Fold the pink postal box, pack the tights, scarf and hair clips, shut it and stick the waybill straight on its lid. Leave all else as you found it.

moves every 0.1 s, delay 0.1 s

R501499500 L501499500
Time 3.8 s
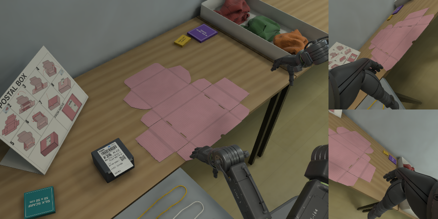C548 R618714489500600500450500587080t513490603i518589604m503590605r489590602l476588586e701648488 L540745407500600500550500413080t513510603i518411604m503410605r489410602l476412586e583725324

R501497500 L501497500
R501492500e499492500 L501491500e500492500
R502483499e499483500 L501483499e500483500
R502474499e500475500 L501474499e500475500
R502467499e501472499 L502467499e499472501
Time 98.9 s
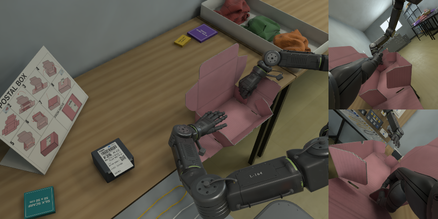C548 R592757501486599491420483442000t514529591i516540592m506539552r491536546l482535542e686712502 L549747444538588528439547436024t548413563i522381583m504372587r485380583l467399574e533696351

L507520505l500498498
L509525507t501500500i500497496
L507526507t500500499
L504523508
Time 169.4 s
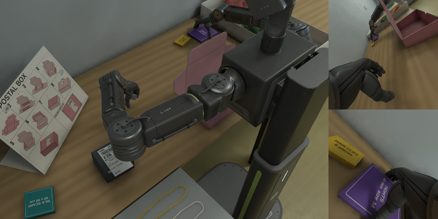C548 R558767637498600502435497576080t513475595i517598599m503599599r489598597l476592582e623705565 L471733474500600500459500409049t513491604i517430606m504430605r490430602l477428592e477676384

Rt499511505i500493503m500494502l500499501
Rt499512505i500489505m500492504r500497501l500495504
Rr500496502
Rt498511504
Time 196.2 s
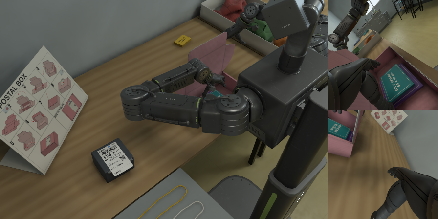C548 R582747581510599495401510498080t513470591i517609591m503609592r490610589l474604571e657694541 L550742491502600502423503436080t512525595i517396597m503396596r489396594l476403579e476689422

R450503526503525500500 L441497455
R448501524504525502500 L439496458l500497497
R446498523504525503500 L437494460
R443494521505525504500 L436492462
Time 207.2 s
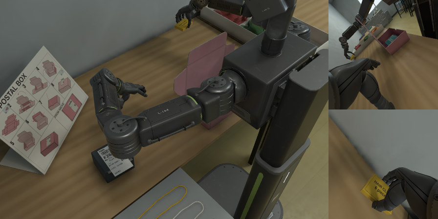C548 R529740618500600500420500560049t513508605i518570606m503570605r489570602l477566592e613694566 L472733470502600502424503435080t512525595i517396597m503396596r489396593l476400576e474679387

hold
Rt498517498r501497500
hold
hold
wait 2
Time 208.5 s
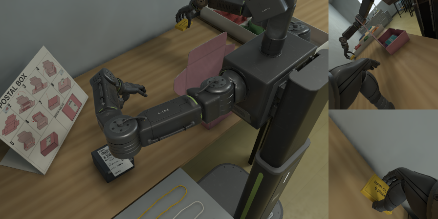C548 R529740618500600500420500560049t512508605i518570606m503570605r490570602l477566592e613694566 L472733470502600502424503435080t512525595i517396597m503396596r489396593l476400576e474679387

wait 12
Rt502518498i499491499
hold
R501498499
R501485499
R501470499
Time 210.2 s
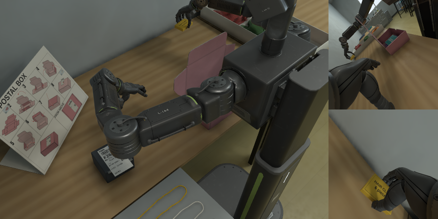C548 R529739618500600500420500560049t514508605i517570605m503570605r490570602l477566592e613694566 L472733470502600502424503435080t512525595i517396597m503396596r489396593l476400576e474679387

R501468500
Rt499518497
R501490499
hold
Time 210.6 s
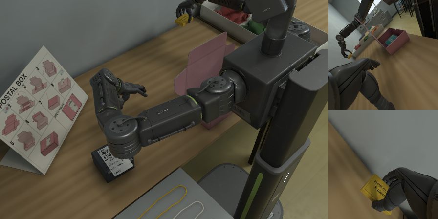C548 R529731618500600500420500560049t514508604i517570605m503570605r490570602l477566592e613691567 L472733470502600502424503435080t512525595i517396597m503396596r489396593l476400576e474679387

hold
hold
hold
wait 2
B493499500
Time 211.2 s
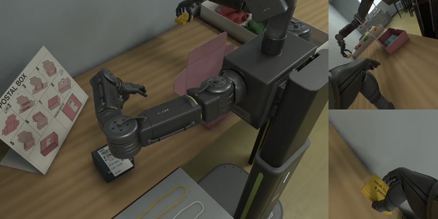C548 R529731618500600500420500560049t513508604i517570605m503570605r490570602l477566592e613691567 L472733470502600502424503435080t512525595i517396597m503396596r489396593l476400576e474679387

B482497499
B469495498
B457494498
Rt499518498 B448493498
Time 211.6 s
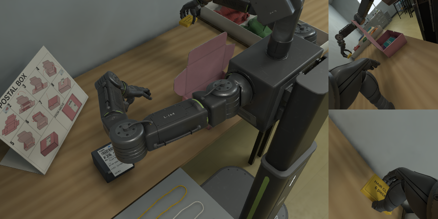C548 R539731611500600500420500560049t513508604i517570605m503570605r490570602l477566592e624691559 L481733463502600502424503435080t512525595i517396597m503396596r489396593l476400576e484678379

B441491497
B437491497
B437491497
B439491497
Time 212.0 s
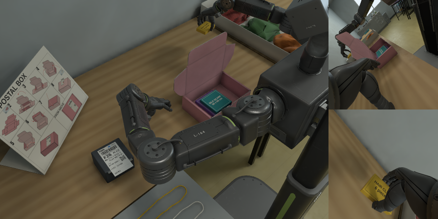C548 R561731594500600500421500561049t513508604i517570605m503570605r490570602l477566592e644691542 L501733446502600502423503436080t512525595i517396597m503396596r489396593l476400576e503678363

B443491497
B451493498
B461494498
B473496499
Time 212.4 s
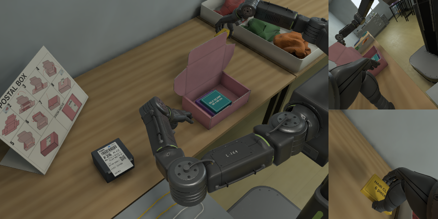C548 R578730580500600500421500562049t513508604i517570605m503570605r490570602l477566592e661691528 L518733433502600502423503436080t512525595i517396597m503396596r489396593l476400576e518679351

B486498499
hold
hold
hold
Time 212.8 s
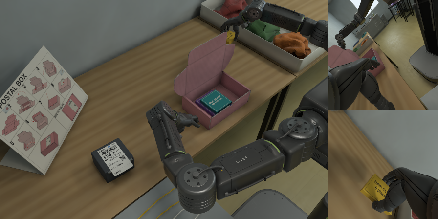C548 R581731578500600500421500562049t513508604i517570605m503570605r490570602l477566592e663691525 L520733431502600502423503437080t512525595i517396597m503396596r489396593l476400576e521679348

hold
hold
hold
hold
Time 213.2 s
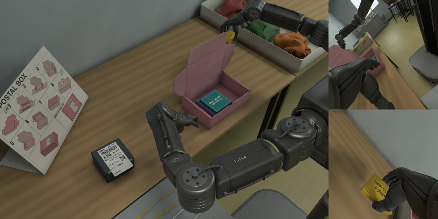C548 R581730578500600500422500562049t513508604i517570605m503570605r490570602l477566592e664691525 L520733431502600502423503437080t512525595i517396597m503396596r489396593l476400576e521678348

hold
hold
hold
hold
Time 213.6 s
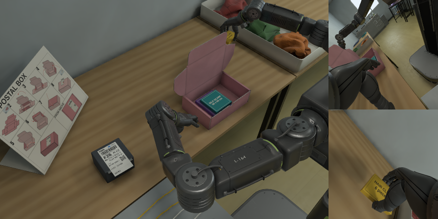C548 R581731578500600500421500562049t513508604i517570605m503570605r490570602l477566592e664691525 L520733431502600502423503437080t512525595i517396597m503396596r489396593l476400576e521679348

Rt499518498i501492499r500498500
hold
hold
hold
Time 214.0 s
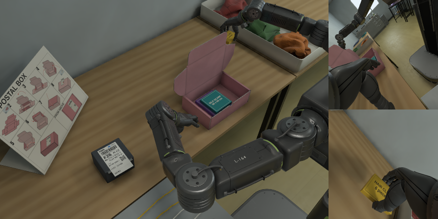C548 R581731578500600500421500562049t512508604i518570605m503570605r490570602l477566592e664691525 L520733431502600502423503437080t512525595i517396597m503396596r489396593l476400576e521679348

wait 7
R504499497500499500500
R515499483500492500500
R528499466500485500500t501518499
R539499453500479500500
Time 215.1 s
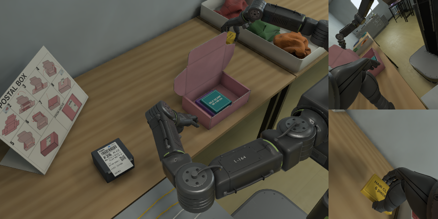C548 R584731574500600500418500557049t512508604i518570605m503570605r490570602l477566592e670691525 L520733431502600502423503437080t512525595i517396597m503396596r489396593l476400576e521679348

R544499447500476500500
R545500445499475500500
R542500445499475500500
R535501446498474500500
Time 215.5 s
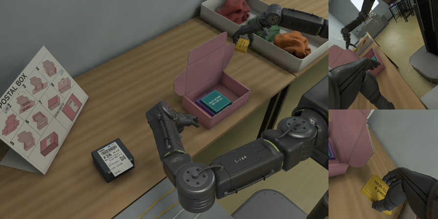C548 R598731557500600502406499533049t513508605i518570605m503570605r490570602l477566592e690692523 L520733431502600502423503437080t512525595i517396597m503396596r489396593l476400576e521679348

R525501447498474499500e532493491
R511503448498474499500
R496505450499475499500
R480507452499475500500
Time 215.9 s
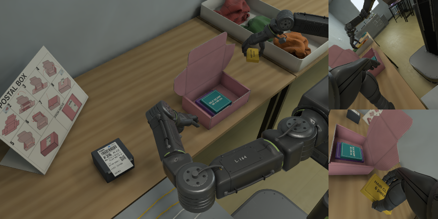C548 R603731541500600501400500505049t513508605i518570605m503570605r490570602l477566592e697690521 L520733431502600502423503437080t512525595i517396597m503396596r489396593l476400576e521678348

R467508453499475500500
R457509453499475500500
R452509454499475500500
R450509454499475500500e444514506
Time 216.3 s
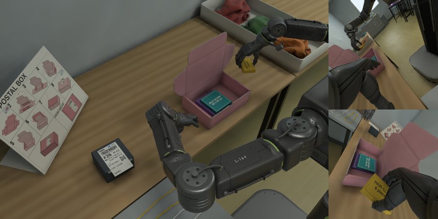C548 R590735526500600500403500477049t513508605i518570605m503570605r490570602l477566592e686695523 L520733431502600502423503437080t512525595i517396597m503396596r489396593l476400576e521678348

R449509455500475500500e441512503
R449509455500475500500e439510500
R449509455500475501500
R449510455500475501500
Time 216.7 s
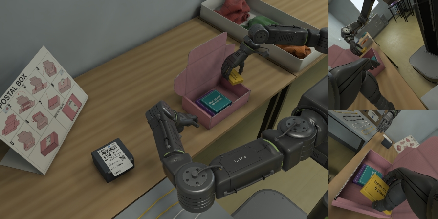C548 R574738511501600500413501451049t513508605i518570605m503570605r490570602l477566592e666699523 L520733431502600502423503437080t512525595i517396597m503396596r489396593l476400576e521679348

R452509457500476501500
R466506468500483501500
hold
hold
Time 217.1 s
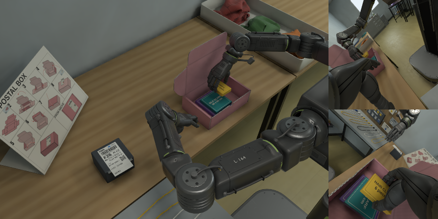C548 R561740500501600500425500434049t513508605i518570605m503570605r490570602l477566592e650701520 L520733431502600502423503437080t512525595i517396597m503396596r489396593l476400576e521679348

hold
hold
hold
hold
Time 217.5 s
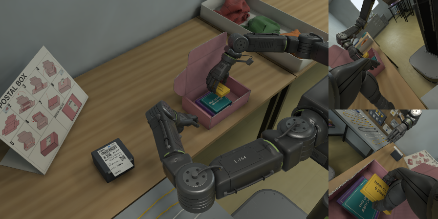C548 R560740500500600500426500433049t513508605i518570605m503570605r490570602l477566592e650701520 L520733431502600502423503437080t512525595i517396597m503396596r489396593l476400576e521679348

hold
R501499500
Rt501518498i499492500m501494500r500497499
hold
hold
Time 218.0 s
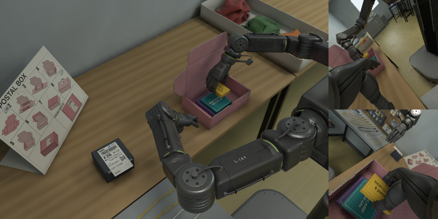C548 R560740500500600500426500433049t513508605i518570605m504570606r490570602l477566592e650701520 L520733431502600502423503437080t512525595i517396597m503396596r489396593l476400576e521679348

hold
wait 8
R501513500
R501526499
R501535499
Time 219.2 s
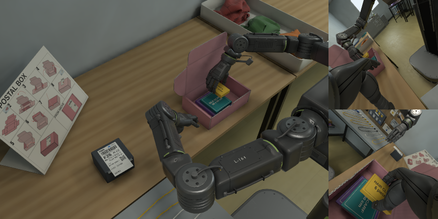C548 R560742500500600500426500433049t513508605i518570605m504570606r490570602l477566592e650703519 L520733431502600502423503437080t512525595i517396597m503396596r489396593l476400576e521679348

R502536500
R502531500
R502526500
R501516500
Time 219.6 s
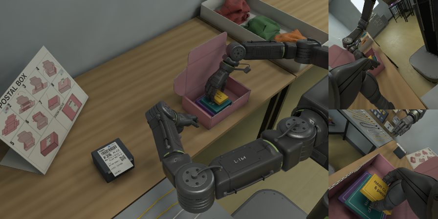C548 R560753500500600500426500433049t513508605i518570605m504570606r490570602l477566592e650708517 L520733431502600502423503437080t512525595i517396597m503396596r489396593l476400576e521679348

hold
hold
hold
hold
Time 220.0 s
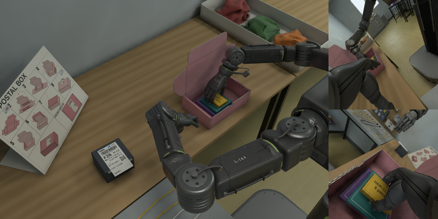C548 R560757500500600500426500433049t513508605i518570605m503570606r489570602l477566592e650709516 L520733431502600502423503437080t512525595i517396597m503396596r489396593l476400576e521679348

hold
hold
hold
Rt499518498m500494499
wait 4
Rt501527495i500487499m500491498r500497500
Rt501535491i500482498m500489498r500495500 Le501505501
Rm500489497 Le501508500
Rt502536490i500480497m500488497l500499500 Le501512501
Rm501487497 Le502514499
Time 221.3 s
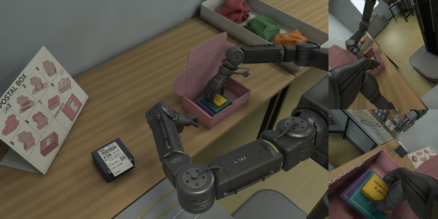C548 R560757500500600500426500433048t513509605i518570606m503570605r489570602l477566592e650709516 L520733431502600502423503437080t512525595i517396597m503396596r489396593l476400576e521680348

Rt501535490 Le502515499
Le502516500
Le502517501
Le502518502
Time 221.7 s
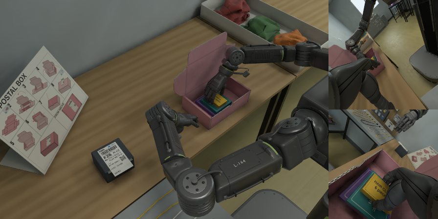C548 R560757500500600500426500433048t513509605i518570606m504570605r489570602l477565592e650709516 L520733431502600502423503437080t512525595i517396597m503396596r489396593l476400576e522685348

Rt501529494i499484498m500490498r500496500 L501499500500499500500e503521502
Rt500511499i500494500m500496500r500498500 L500495506504494498500e503515500
Rt500499500i500501500m500501500r500501500 L499490513507488496500e503508497
Rt500499500m500501500l500502500 L498486519510484495500
